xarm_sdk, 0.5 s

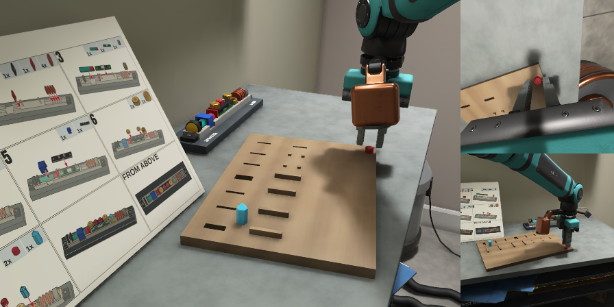R 526 -377 42, 0 0 -100, -95 -30 0, 23. Camera 218 395 358, 58 -71 -40, -77 -64 1
arm.set_servo_cartesian([526.4, -377.4, 41.8, 180.0, -0.3, -72.5])
arm.set_gripper_position(178)

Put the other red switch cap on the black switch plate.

arm.set_servo_cartesian([525.5, -377.2, 30.0, 180.0, -0.3, -72.5])
